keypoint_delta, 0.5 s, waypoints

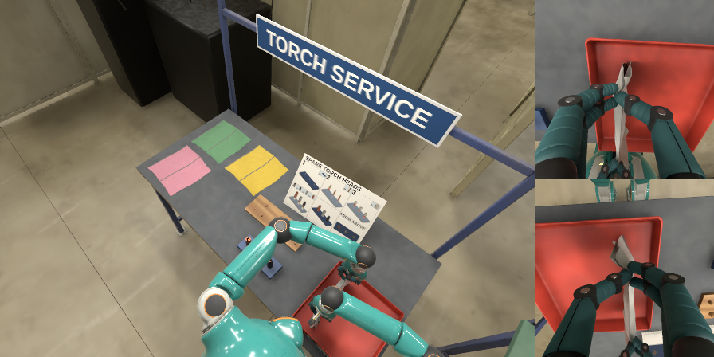R 198 1189 223, -1 100 1, -71 -2 70, 0, tips 0 1 143, 12 12 146, -12 13 144. L 326 1188 351, 0 100 -1, 71 0 -71, 0, tips 0 -5 141, 12 -16 145, -12 -17 146. Base. Camera 2166, 0 82 58, 100 0 0

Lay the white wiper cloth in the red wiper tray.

R536549465501500500501500500t500518487i500481491m500489495 L535549464501500500501500500t500484490i500514495m500518493 B500500500
